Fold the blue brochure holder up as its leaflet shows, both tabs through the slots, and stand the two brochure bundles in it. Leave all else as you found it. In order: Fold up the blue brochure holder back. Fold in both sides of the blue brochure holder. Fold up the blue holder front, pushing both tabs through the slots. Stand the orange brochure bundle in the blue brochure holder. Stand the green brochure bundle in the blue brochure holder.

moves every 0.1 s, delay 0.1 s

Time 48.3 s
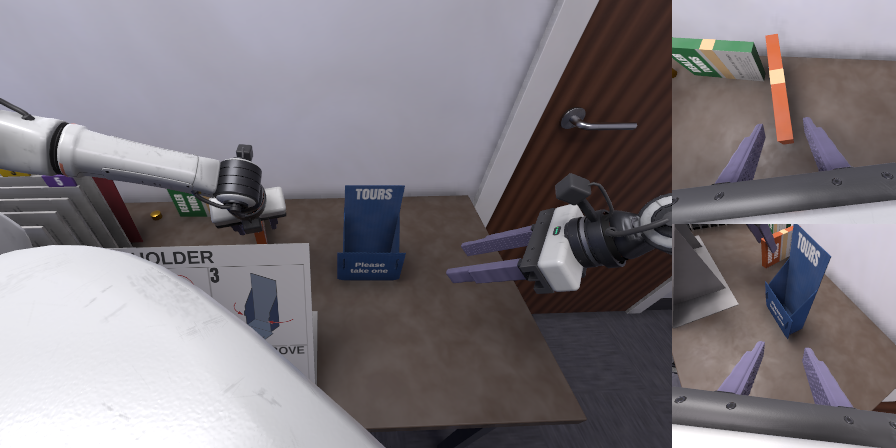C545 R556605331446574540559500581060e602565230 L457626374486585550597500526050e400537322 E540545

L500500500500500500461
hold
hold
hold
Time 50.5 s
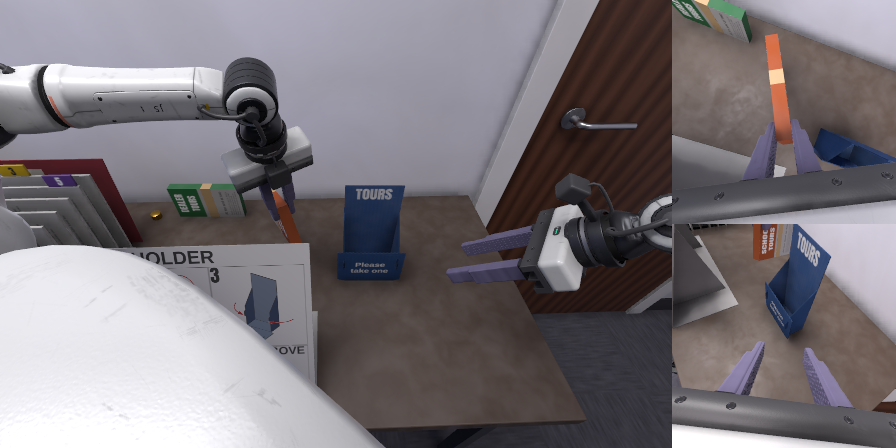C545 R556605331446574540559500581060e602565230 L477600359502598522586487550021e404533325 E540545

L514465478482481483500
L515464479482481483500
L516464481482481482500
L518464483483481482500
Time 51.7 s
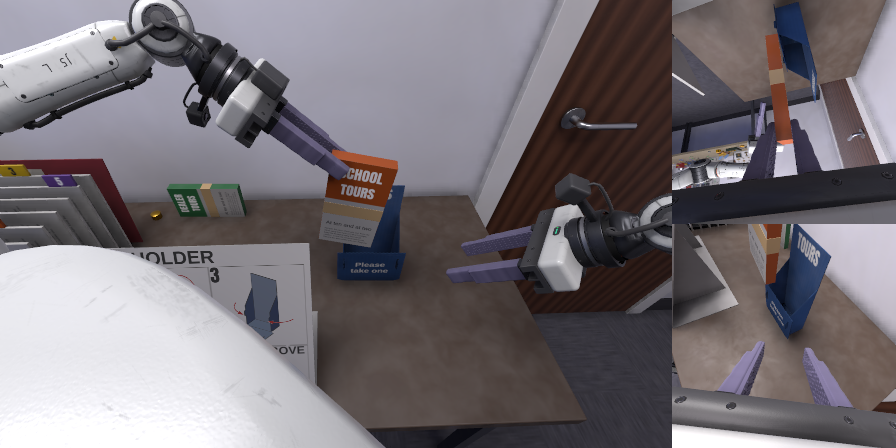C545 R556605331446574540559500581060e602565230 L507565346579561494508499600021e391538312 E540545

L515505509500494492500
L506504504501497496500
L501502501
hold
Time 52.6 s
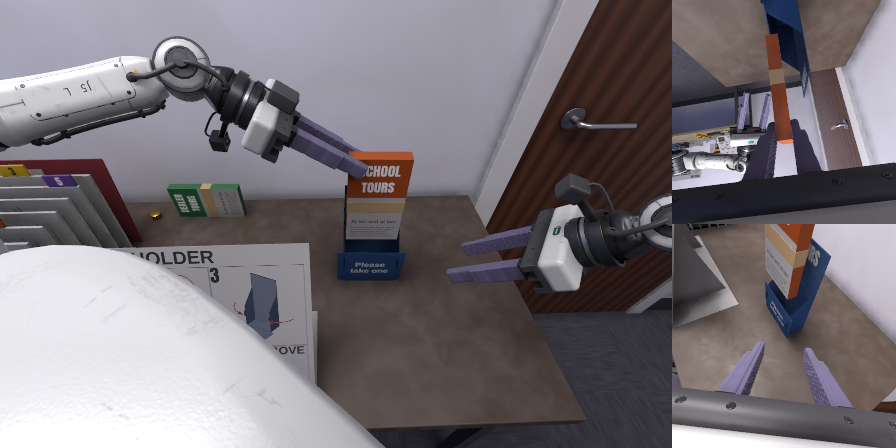C545 R556605331446574540559500581060e601565230 L513568350585552499501500600021e391538312 E540545

L500520511
L500524509
L500527507
L500529505501500500500
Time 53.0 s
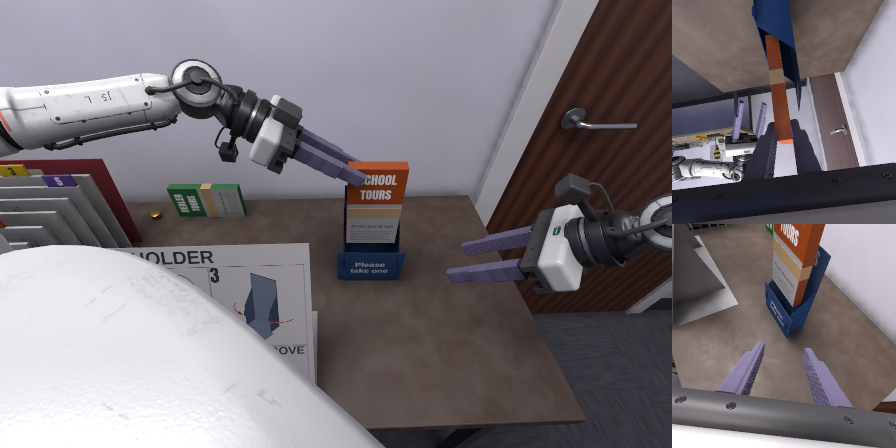C545 R556605331446574540559500581060e601565230 L513577354586552499502500600021e393538314 E540545

L500530503503500500500
L499531502503500500500
L499530502503500500500
L500528502503500500500
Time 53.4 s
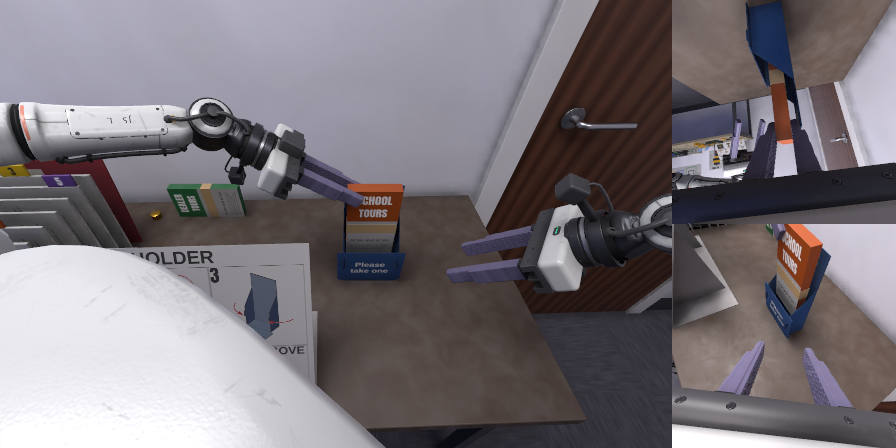C545 R556605331446574540559500581060e601565230 L513590356586552500502497600021e394538316 E540545

L500524501503500500500
L499519502503500500500
L499515502
L500512501501500500500
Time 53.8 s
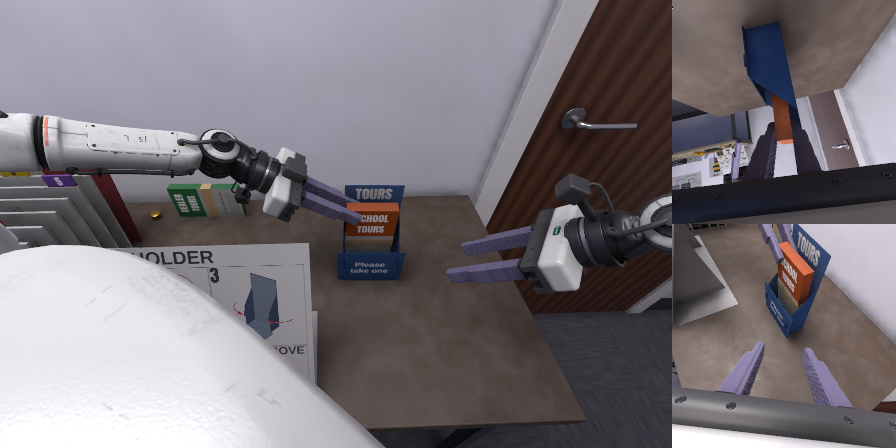C545 R556605331446574540559500581060e601565230 L513601357586551503501492600021e396538318 E540545

L500507501
L500503500
hold
hold
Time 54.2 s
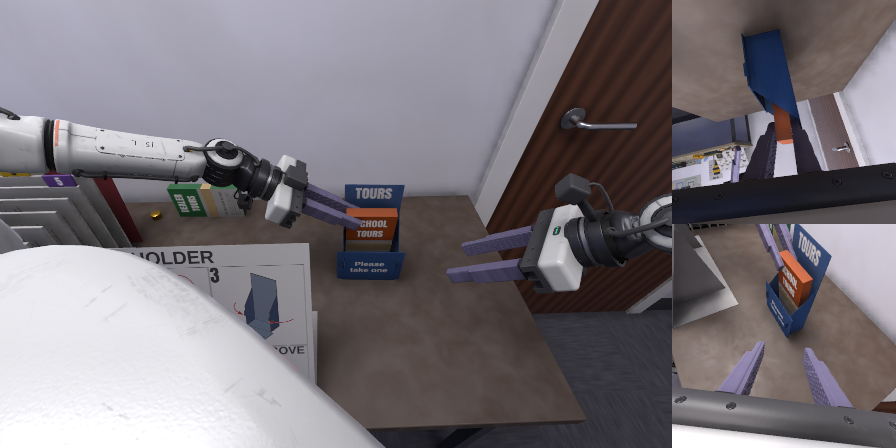C545 R556605331446574540559500581060e602565230 L514604358586551503501491600021e397538320 E540545

L500500500
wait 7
L500500500500500500510
L500500500500500500504
hold
hold
hold
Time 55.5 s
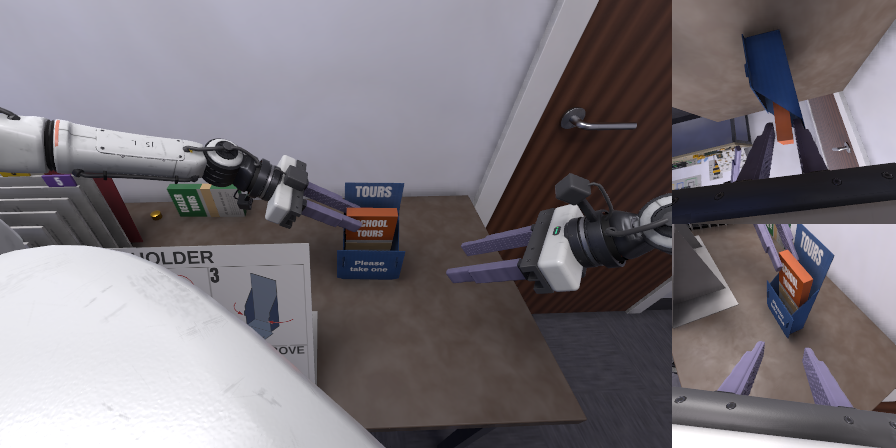C545 R556605331446574540559500581060e601565230 L514604358586551503502491600025e397538319 E540545

L497499500
L492498499
L486493499
L480488500
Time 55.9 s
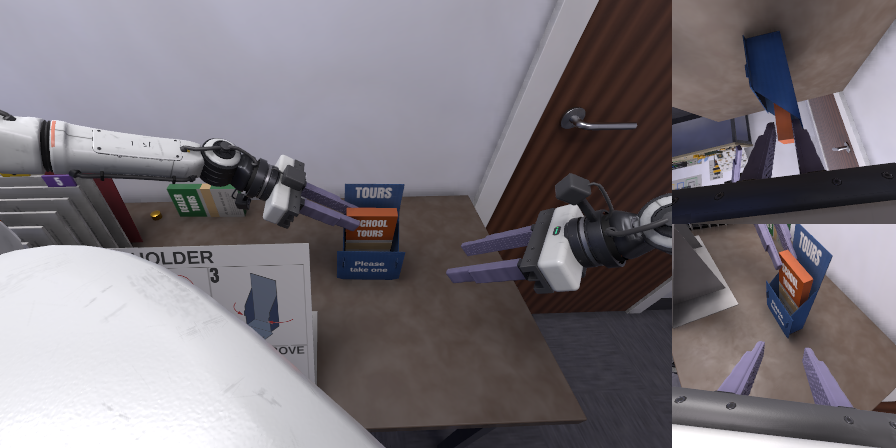C545 R556605331446574540559500581060e601565230 L512604357586551503502491600025e396538318 E540545

L473481499
L468472498500500500534
L470465498
L477461499
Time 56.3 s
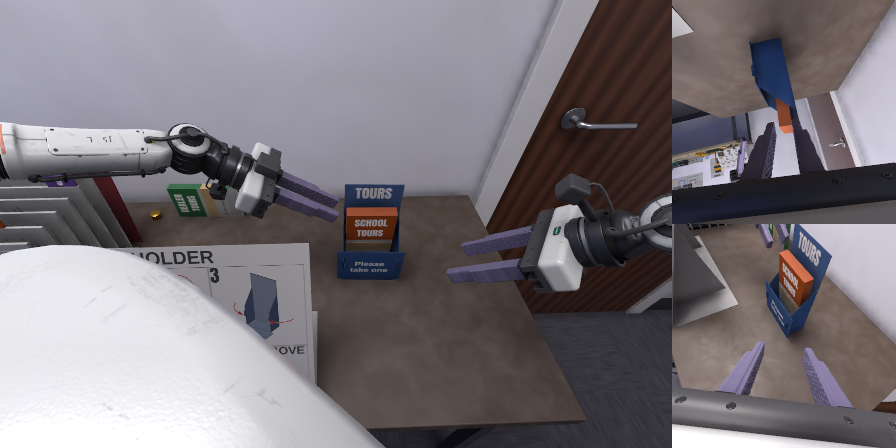C545 R556605331446574540559500581060e601565230 L501595357586551504501491600025e388538308 E540545

L485465499
L492475500e496502492
L497486500e499504497
L500494500
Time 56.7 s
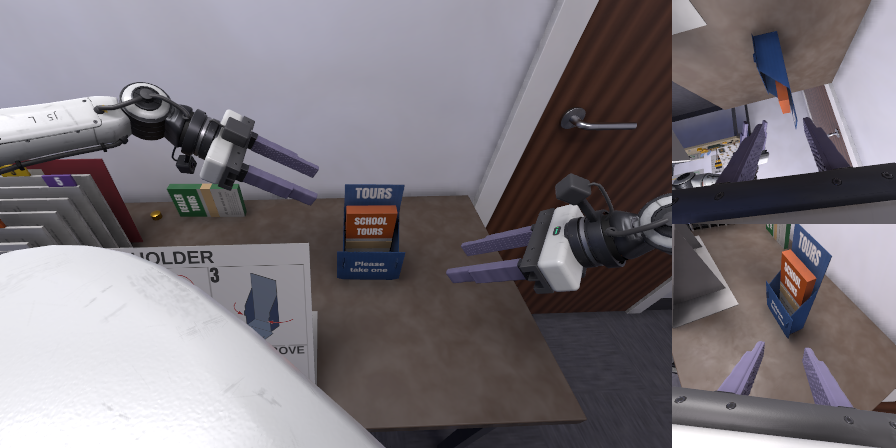C545 R556605331446574540559500581060e601565230 L493581357585552504501491600059e383538301 E540545

hold
hold
hold
L493502503500500503500
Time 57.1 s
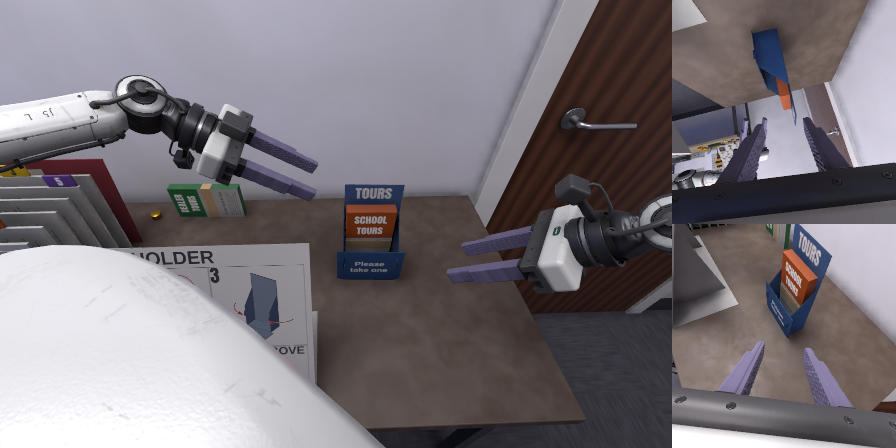C545 R556605331446574540559500581060e601565230 L493580357586552503501491600059e383539300 E540545

L483505507500500507500
L469509513500499512500
L456513518500498517500
L448516522500498519500
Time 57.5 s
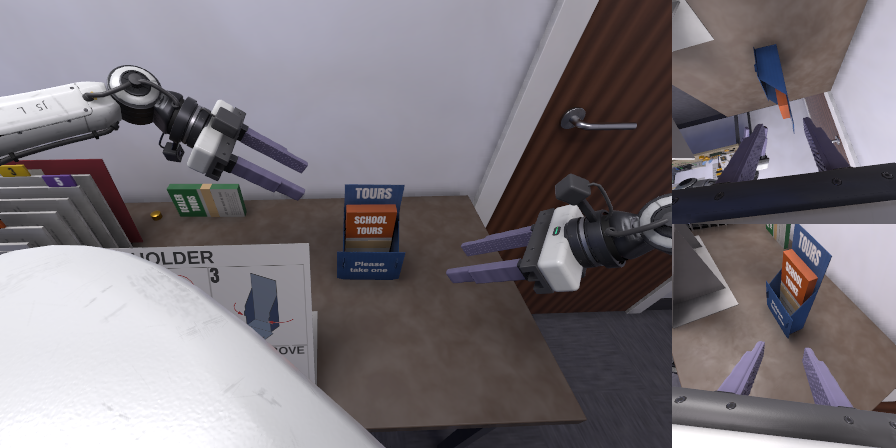C545 R556605331446574540559500581060e601565230 L486582360580560504502491600059e383538300 E540545

L445518524500498520500e502497503
L445519525501498520500e503499506
L445519526501498519500e504499508
L445520526501498519500e505498509
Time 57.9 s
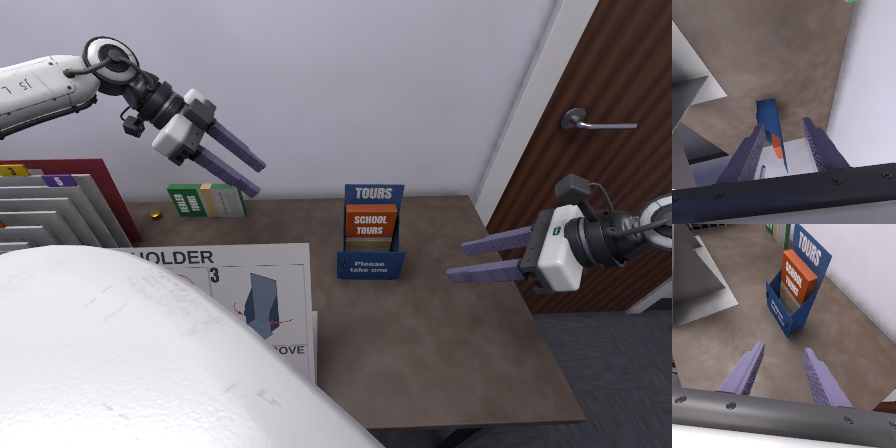C545 R556605331446574540559500581060e601565230 L463589370560580507501491600059e384536301 E540545

L445520527502498519500e506498510
L445520527502498518500e506498511
L446520528503498517500e507499511
L446520528503498517500
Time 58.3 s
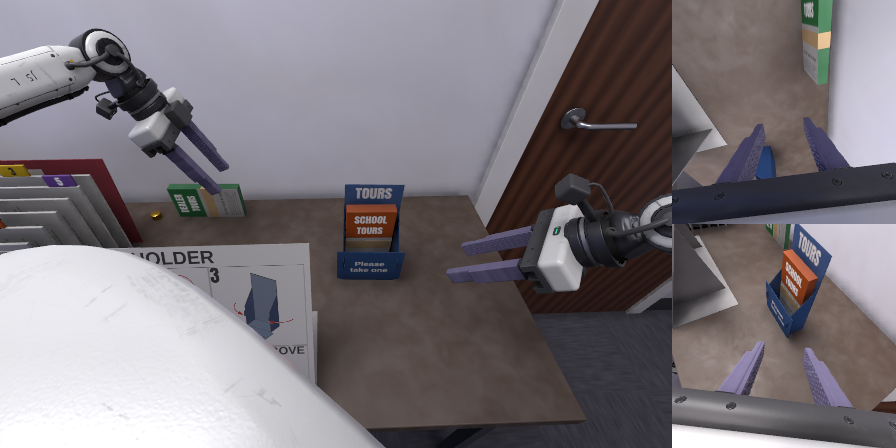C545 R556605331446574540559500581060e601565230 L439598382537593510501489599059e386536305 E540545

L446520528503497517500
L447520529503497517500
L449519528503498516500
L455517525503498514500
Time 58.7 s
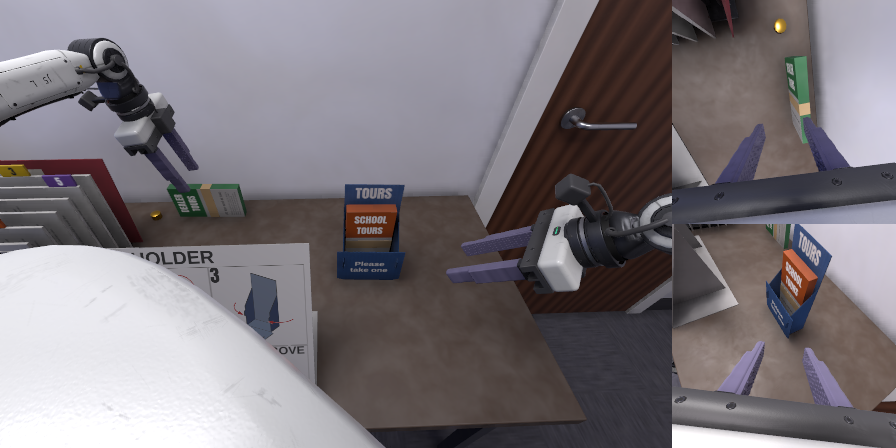C545 R556605331446574540559500581060e602565230 L416606394513598514500485599059e390535311 E540545

L462514521503498512500
L473510516502499509500
L484506510501500506500
L493503505
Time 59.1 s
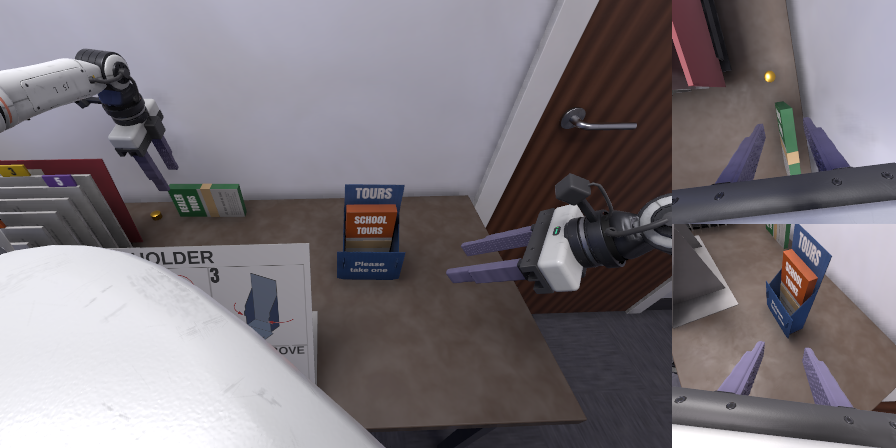C545 R556605331446574540559500581060e602565230 L400612403497598517500483599059e395536317 E540545

L498501501501500501500
hold
hold
L500507501
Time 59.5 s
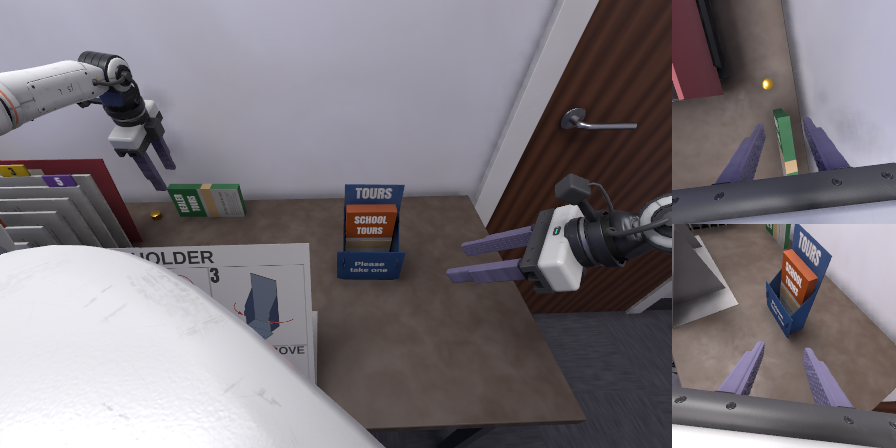C545 R556605331446574540559500581060e602565230 L398613404494598518501482598059e395537317 E540545

L500514501
L501521502
L501525502501500500500
L500525503
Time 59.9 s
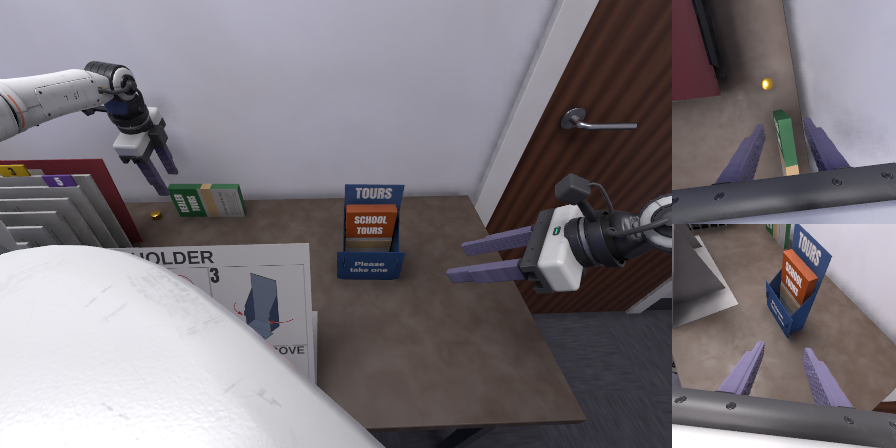C545 R556605331446574540559500581060e602565230 L398618404494598518501482598059e396537319 E540545

L498522504
L499515504
L499509502
hold
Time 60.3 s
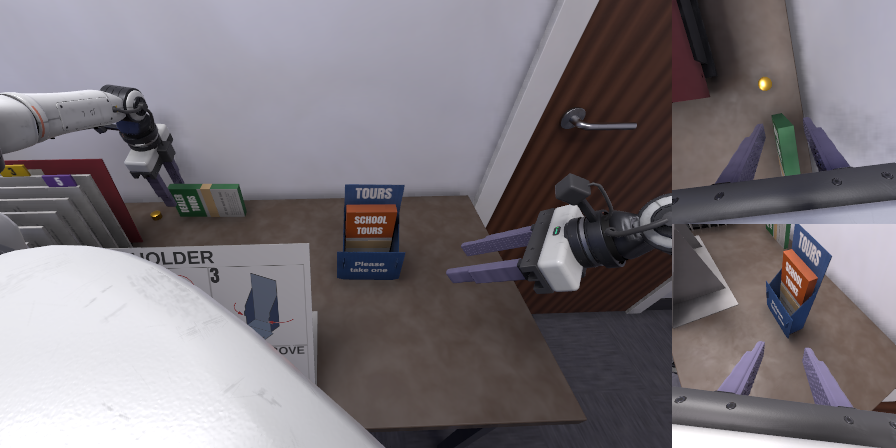C545 R556605331446574540559500581060e601565230 L398628406494598519501481598059e399539321 E540545

L500501500
hold
L500500500500500500460
L500500500500500500460
L500500500500500500460
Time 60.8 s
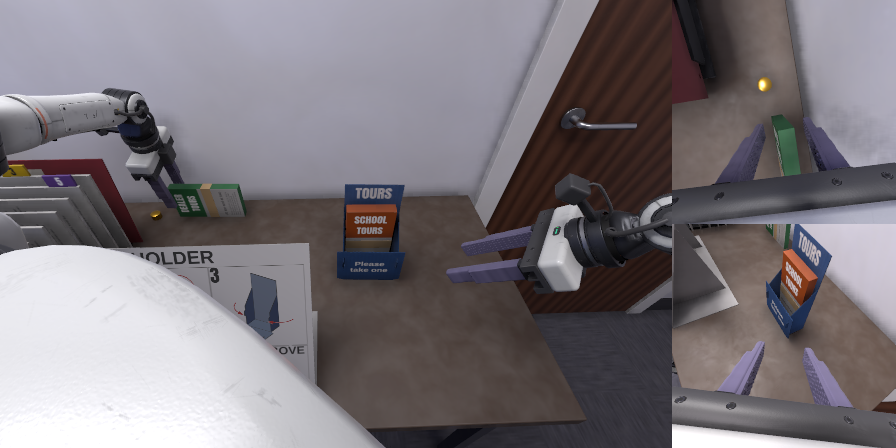C545 R556605331446574540559500581060e601565230 L397629406494598519501481598059e400540322 E540545

L500500500500500500460
L500500500500500500470
hold
hold
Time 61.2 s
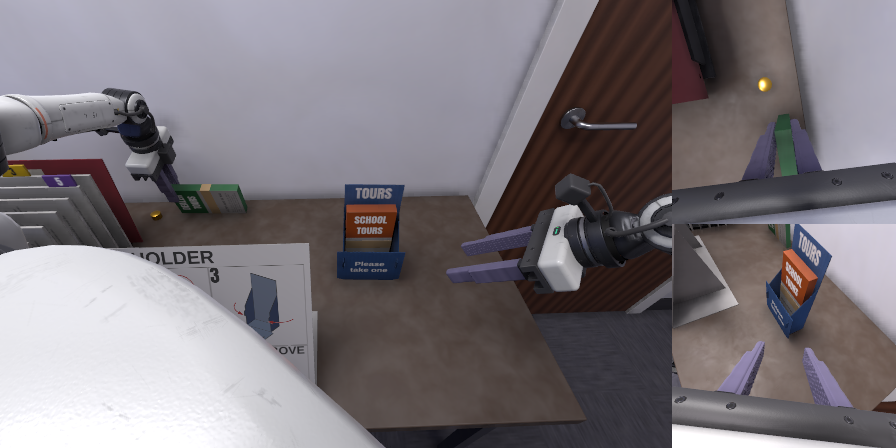C545 R556605331446574540559500581060e601565230 L397629406494598519501481598022e400540322 E540545

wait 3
L501494500
L502487499
L507475496
L512466492
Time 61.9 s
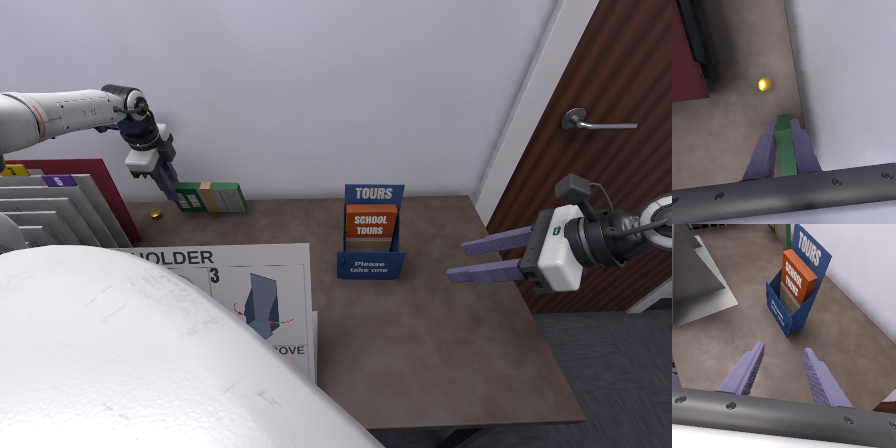C545 R556605331446574540559500581060e602565230 L398626406493598519501481598021e399539321 E540545

L518463488
L524465485
L527469483
L530471482500500499500
